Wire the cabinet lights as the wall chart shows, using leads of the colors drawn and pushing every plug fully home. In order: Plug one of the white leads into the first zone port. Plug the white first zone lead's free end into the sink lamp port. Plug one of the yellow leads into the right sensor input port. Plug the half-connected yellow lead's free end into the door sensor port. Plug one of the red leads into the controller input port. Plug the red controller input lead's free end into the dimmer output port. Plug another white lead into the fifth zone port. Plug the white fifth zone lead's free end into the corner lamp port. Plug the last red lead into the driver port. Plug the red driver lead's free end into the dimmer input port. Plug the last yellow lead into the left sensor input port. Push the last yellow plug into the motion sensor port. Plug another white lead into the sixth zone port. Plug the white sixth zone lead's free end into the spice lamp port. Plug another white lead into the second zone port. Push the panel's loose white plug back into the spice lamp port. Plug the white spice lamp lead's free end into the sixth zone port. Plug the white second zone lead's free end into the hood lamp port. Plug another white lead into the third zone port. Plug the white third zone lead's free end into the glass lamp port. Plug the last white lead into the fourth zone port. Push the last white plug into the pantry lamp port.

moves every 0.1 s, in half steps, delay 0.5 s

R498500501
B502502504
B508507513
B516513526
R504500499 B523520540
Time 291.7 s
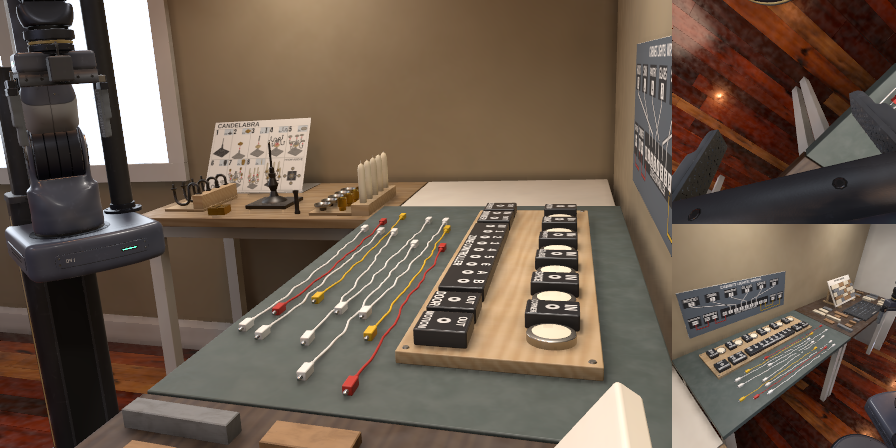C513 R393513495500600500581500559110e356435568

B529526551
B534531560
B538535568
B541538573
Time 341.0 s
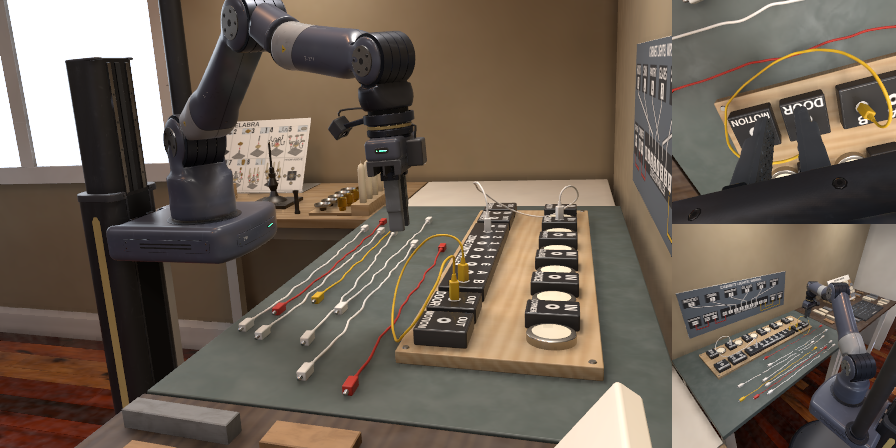C513 R515551468498600501516500599021e465474534

R477518465491450527500
R477518465488450527500
R480518462487450526500
R480518459484450525500
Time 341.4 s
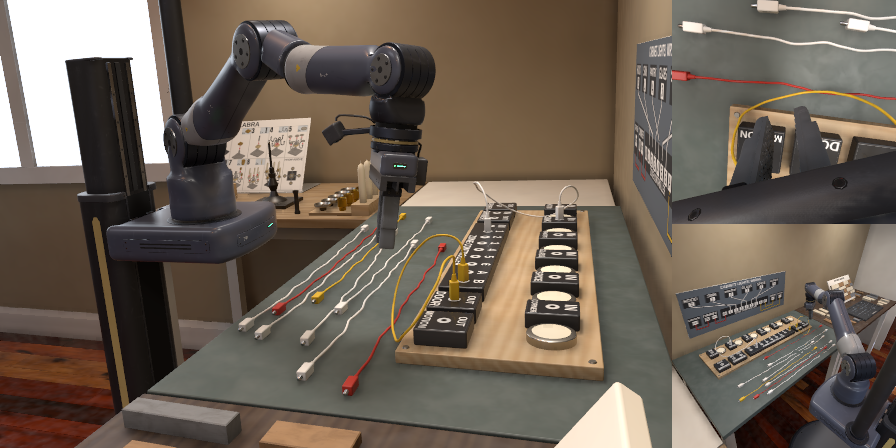C513 R509555461478597495478500598021e470486530

R483520457480450523500
R483520457478450520500
R485524456477452519500
R487528454475452517500
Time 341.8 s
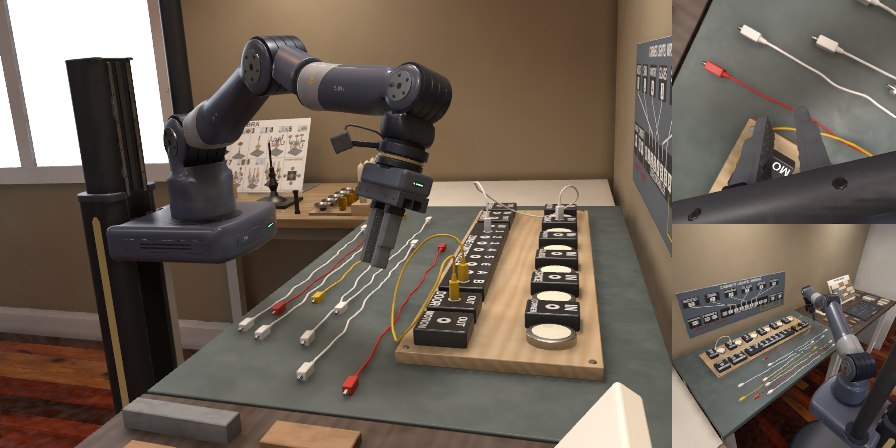C513 R505559454465591479447500585021e473490530

R489532460477456513500
R491534469479462509500
R493538475485476504500
R493538478493488501500
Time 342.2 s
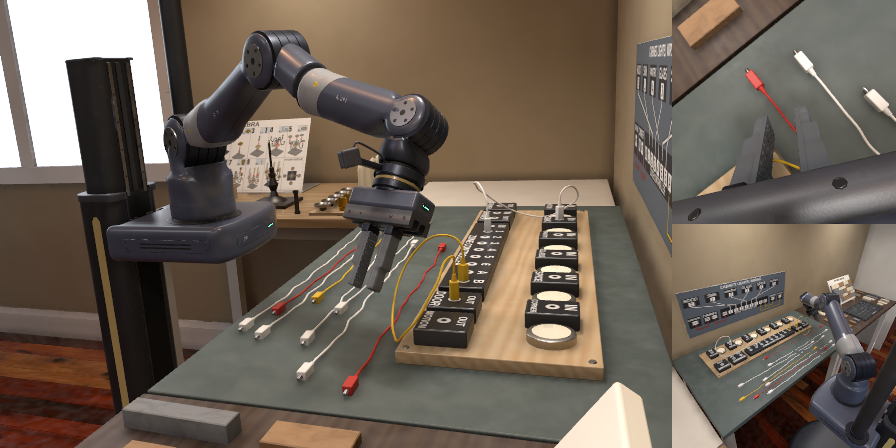C513 R501565442464578449418499557021e473487532

R492530483
R494518492
hold
R498500501
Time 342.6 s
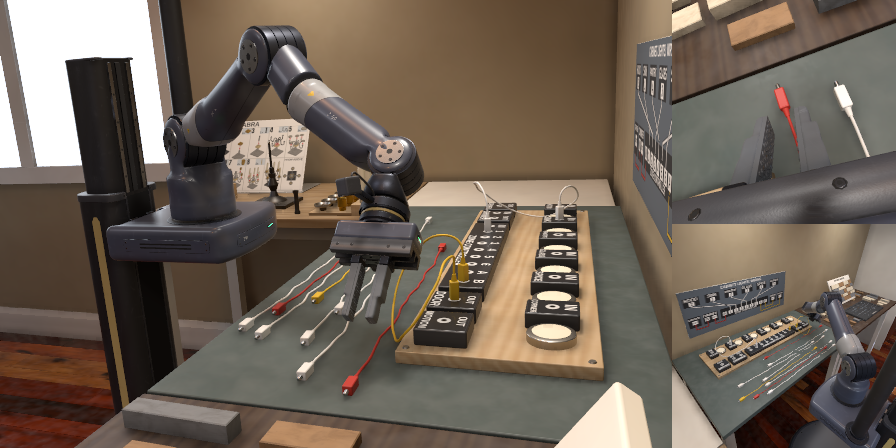C513 R500573435473569432407500536021e471487531

hold
hold
hold
hold
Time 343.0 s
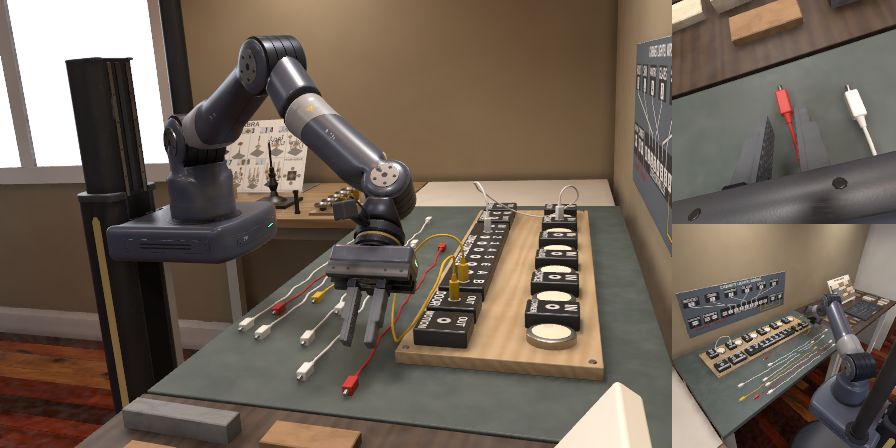C513 R499577434474568432406500535021e471490529

R500498503
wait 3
R493506488500498500500
R486514473500496500500
R484528467500496500500
R485534468499496498500
R490530478500496500500
R493518485
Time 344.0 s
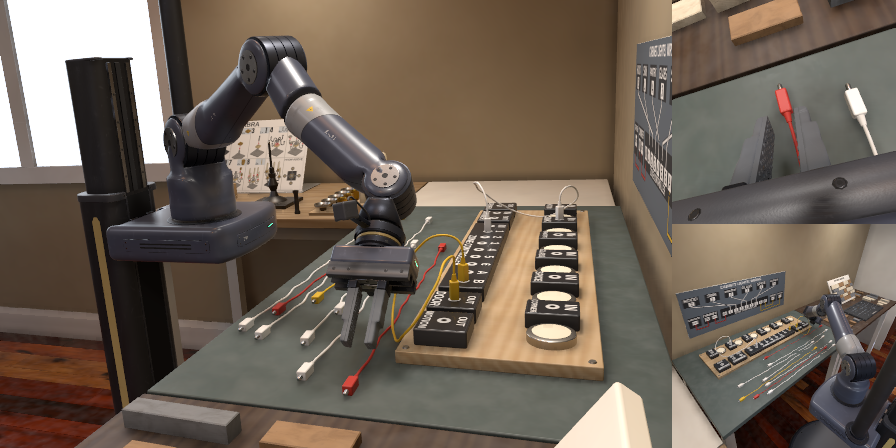C513 R499577433475568432406500535021e471491528

hold
hold
hold
hold
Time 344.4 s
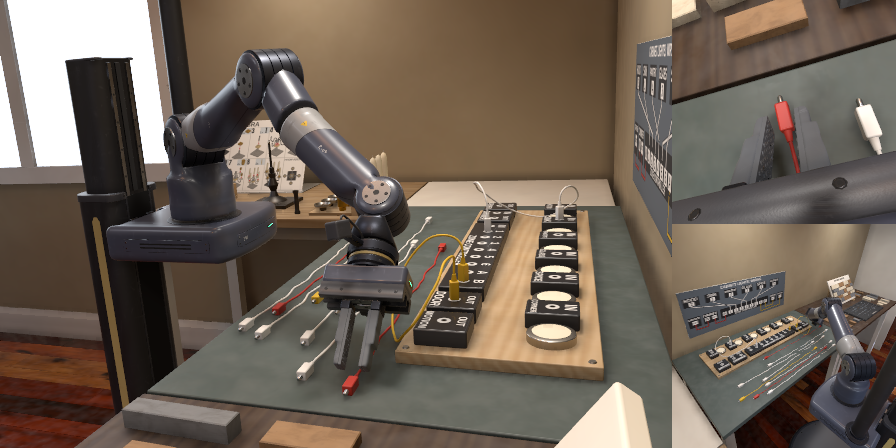C513 R496584426476568431405500532021e469498524

R498498501499500498479
hold
hold
hold
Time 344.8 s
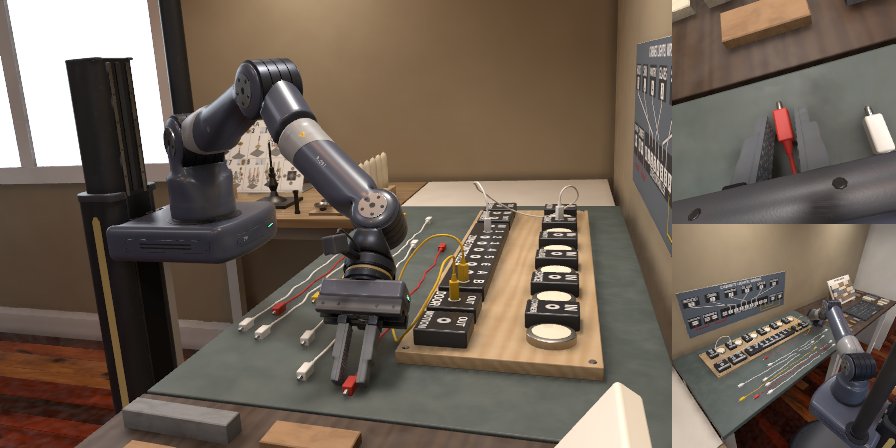C513 R496585425477568431405500532021e469499523

R500496503
R500480503
R498460504502502499500
R498438514506504495500
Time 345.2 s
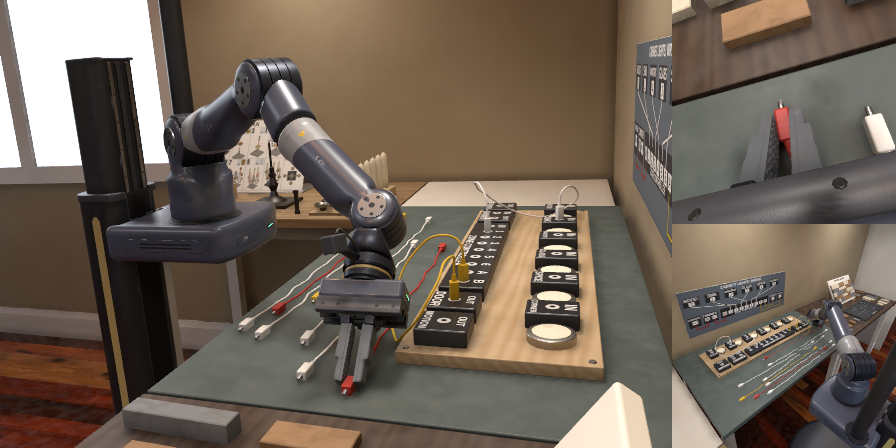C513 R496585425477568431405500531012e469499523

R501426533510506490500
R505434570514510486500
R507454605519512482500
R511466622521512481500
R516474628522514480500
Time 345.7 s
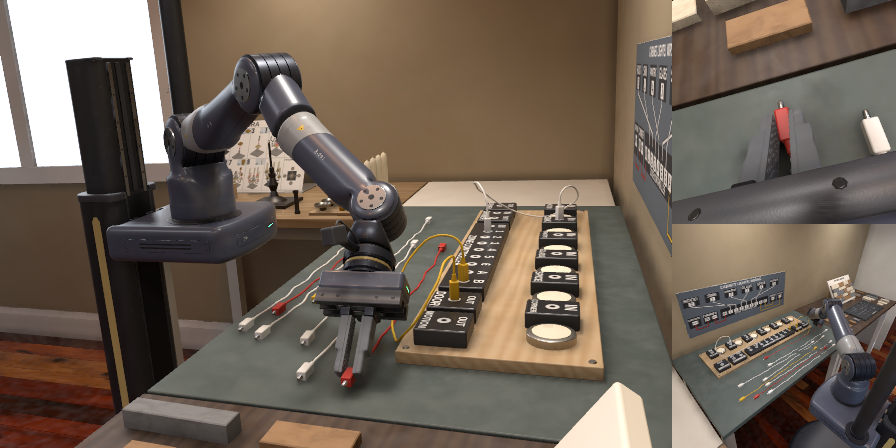C513 R496578426477570432406501533012e468493525

R520478630524514478500
R526480628525514477500
R528478628527516476500
R532480626527516476500
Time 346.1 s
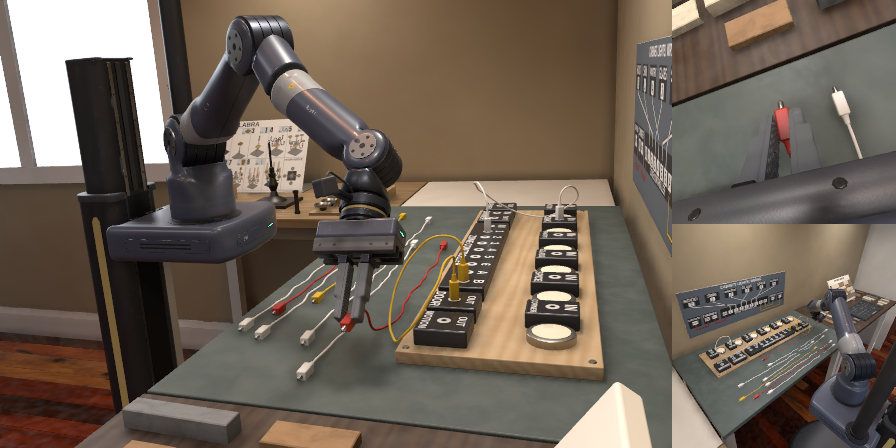C513 R498567446482580443409509540012e465474535

R537480627526516474500
R543478627527516473500
R547478623528516475500
R551478621528516475500
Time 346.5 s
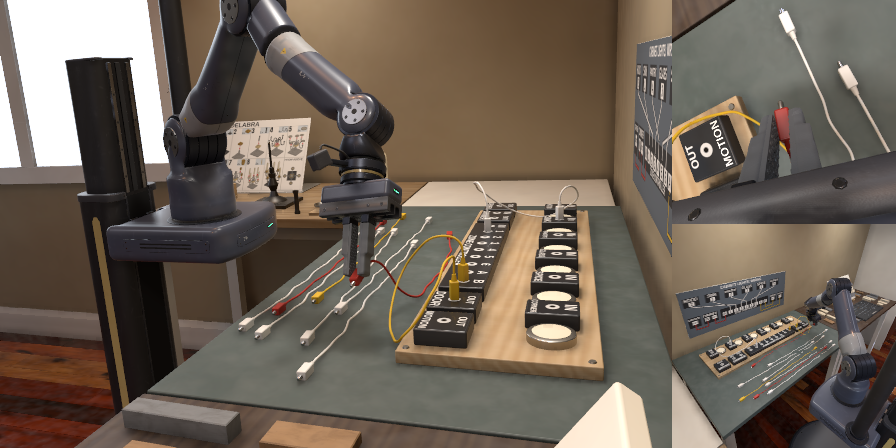C513 R503562473491591459416515552012e462460547

R553480621529516472500
R558480620529518472500
R562478617527516473500
R567478616527516473500
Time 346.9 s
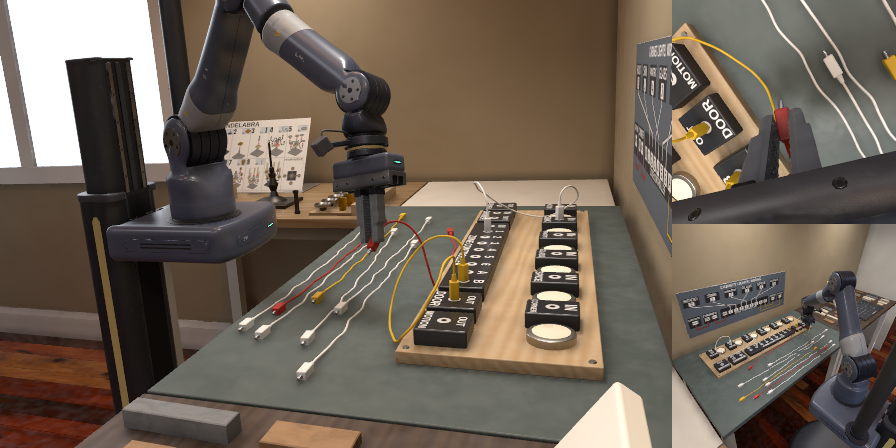C513 R510558497503597475425519563012e459451559

R570480610527516473500
R575480607527516473500
R581478602526514474500
R586478598524514476500
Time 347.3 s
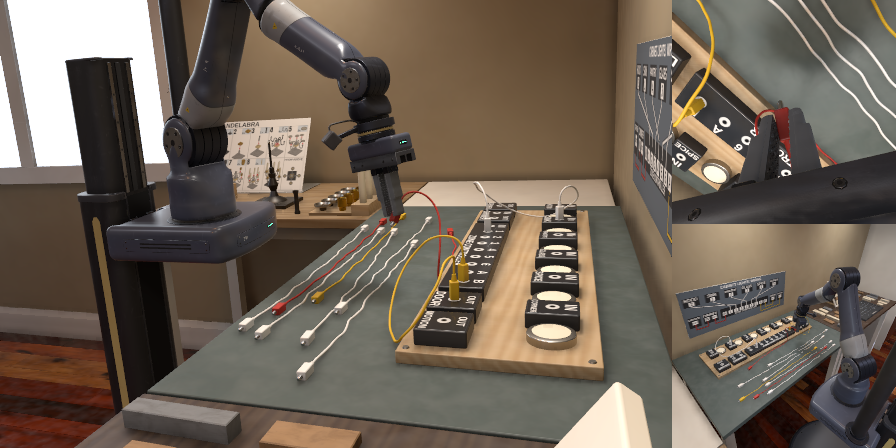C513 R524553526523597495438518577012e457445568

R591484594522514477500
R594492589522514477500
R593522574521512478500
R582554557521510481500
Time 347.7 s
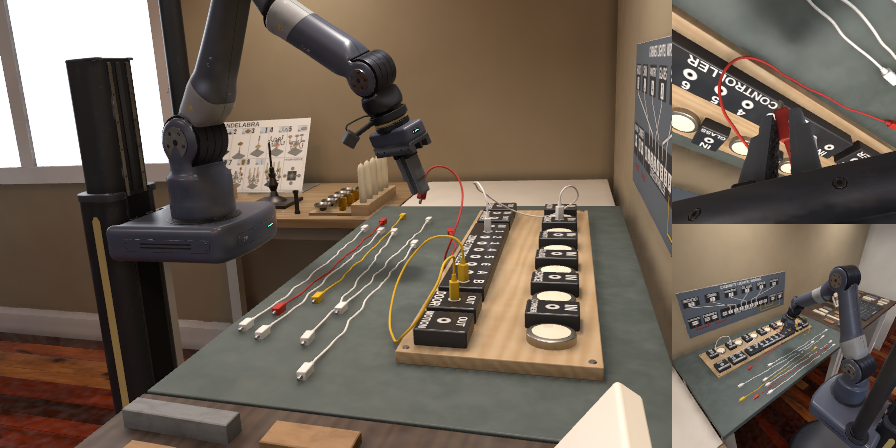C513 R538550546539592508450514585012e458444575

R562574535517510483500
R543582519512508486500
R526570507505506491500
R518554503
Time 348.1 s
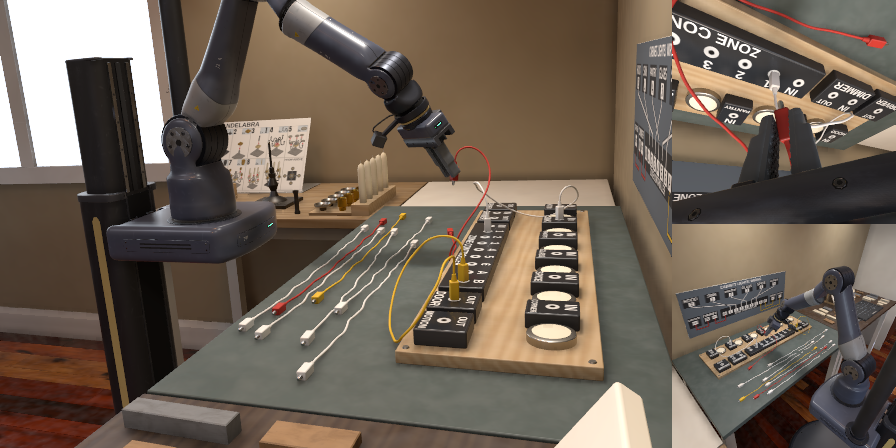C513 R559549568556581519461506592012e466447578

R511534504
R505520503
hold
hold
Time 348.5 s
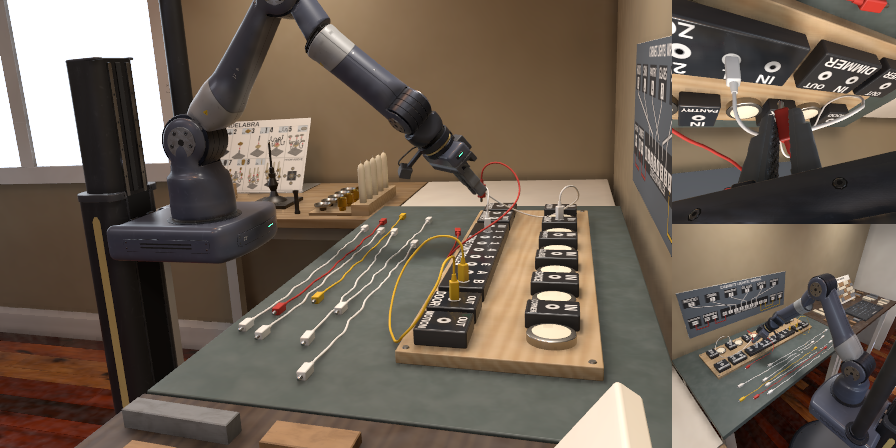C513 R569563573564574523466500594012e479458576

hold
R499500498
hold
hold
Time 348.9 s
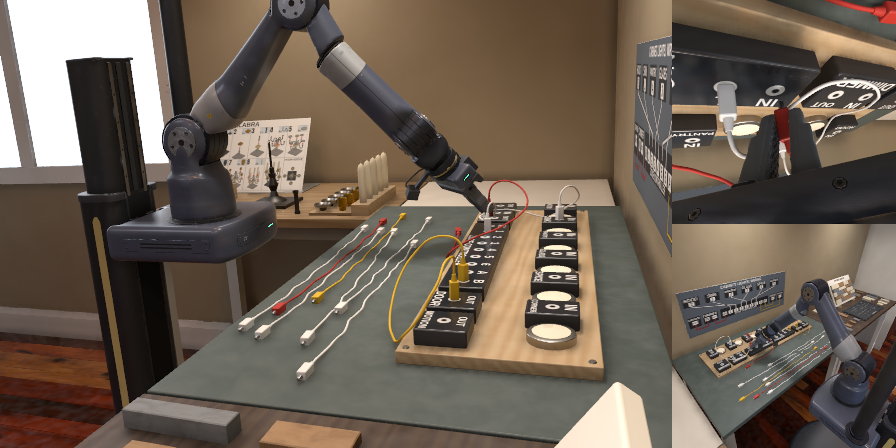C513 R572570574564573522467500594012e483462576

hold
hold
R497502500
R499508498
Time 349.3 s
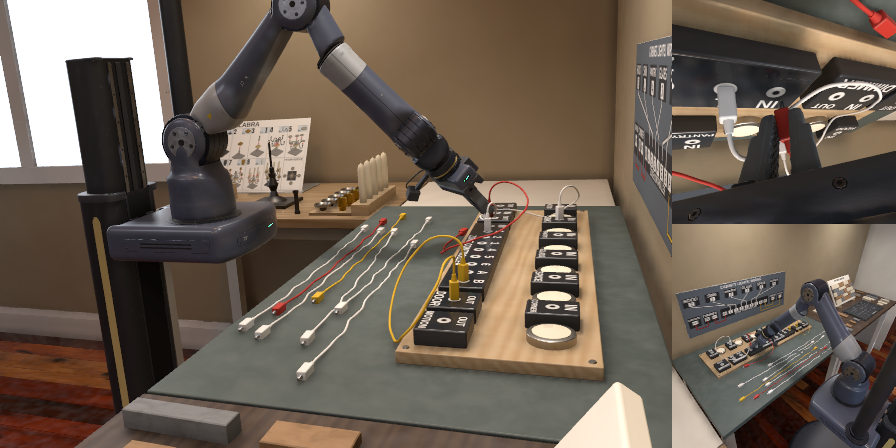C513 R572570574564573522467500594012e483462576

R499510498
R499510498
R497510500
R497510500
R496512501
R496516501
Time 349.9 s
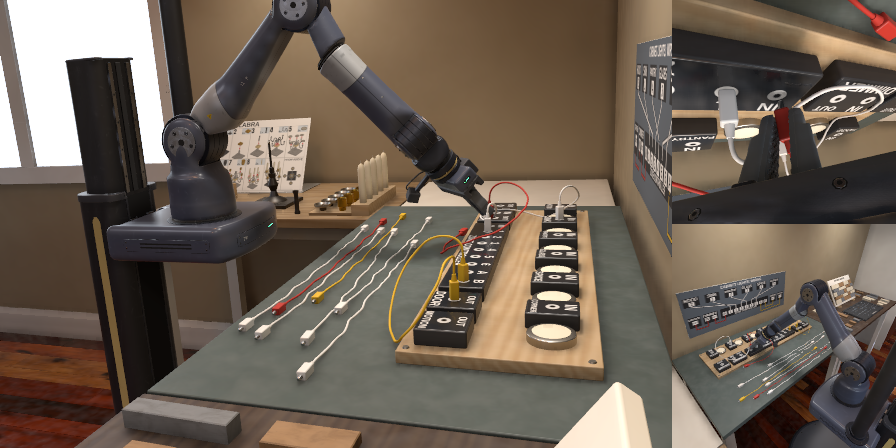C513 R572571574564573522467500594012e484463576

R496518501
R496520501
R496522501
R496512501
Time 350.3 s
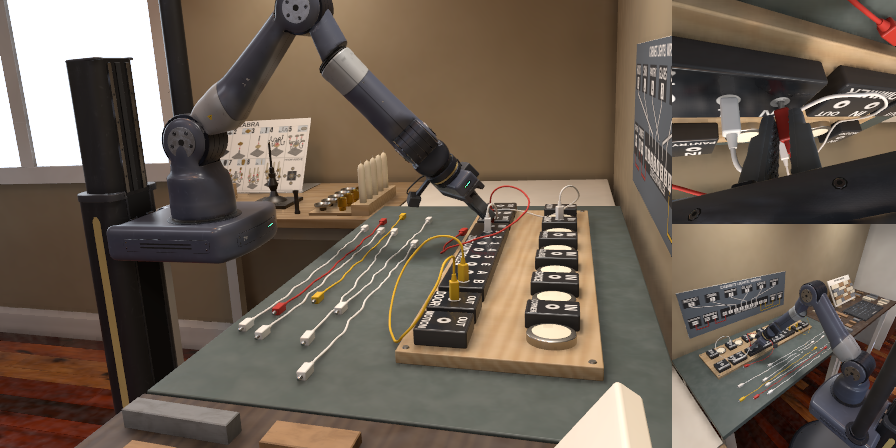C513 R572573574565573522467501594012e485464575

R496504501
R496500501
R496498501
hold
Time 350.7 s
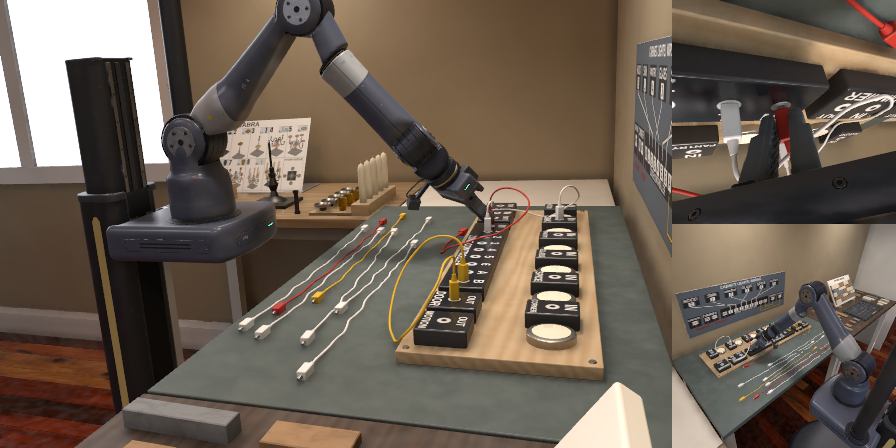C513 R572574574566572522467501594012e486465575

hold
R496498501501498502510
R496498501501498502509
R497498500500500500500
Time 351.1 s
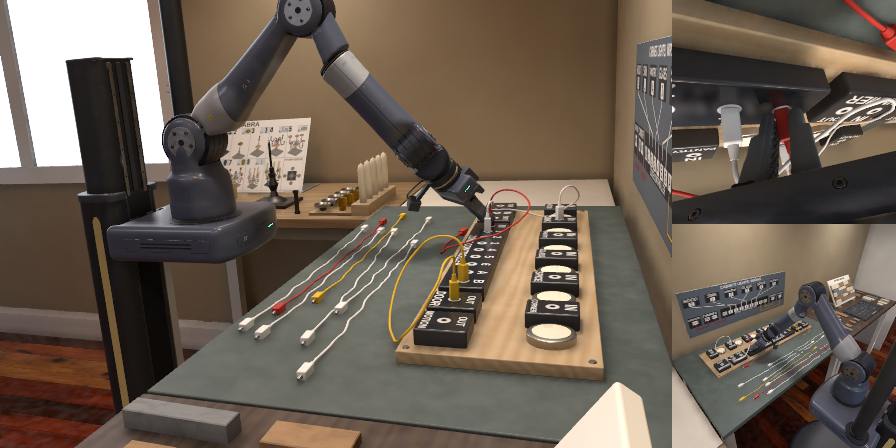C513 R572574574565573522467500594012e485465575

hold
R490492498
R479478493
R464456488
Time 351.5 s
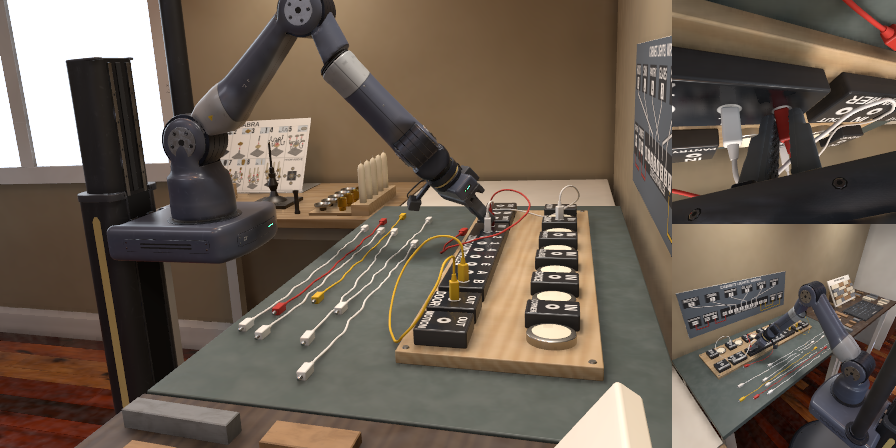C513 R572574574564573523467500594022e485465575

R448436483
R445428483499508506500
R456436487497520512500
R471450493495530519500
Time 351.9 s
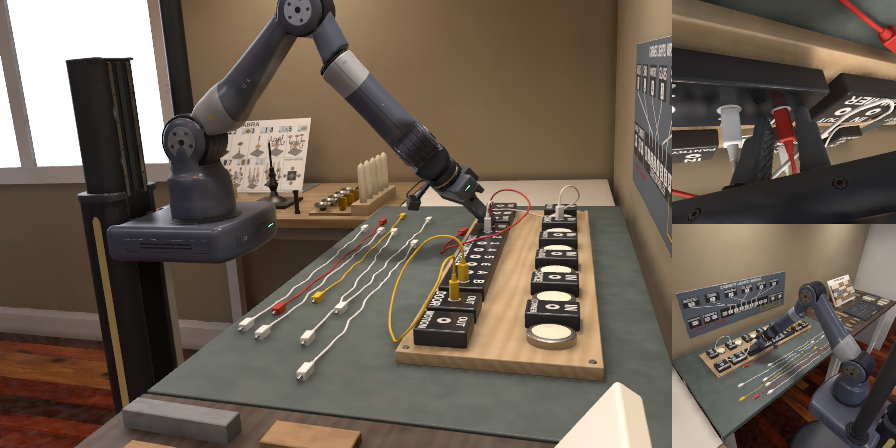C513 R570572573564573523467500594021e484463575

R483464498496534521500
R490474498498534520500
R492478499499534521500
R490476503500538523500
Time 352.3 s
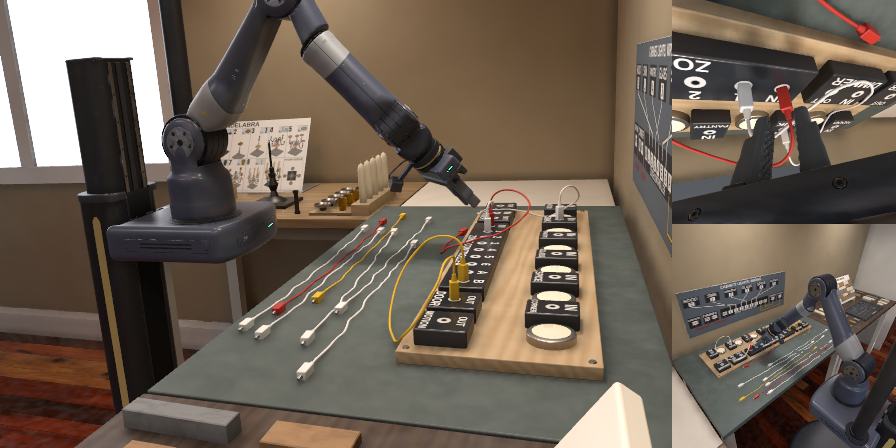C513 R560559570563576517473500596021e471451577

R489478506502540524500
R492482512503544526500
R493488521505548529500
R494496525510550528500
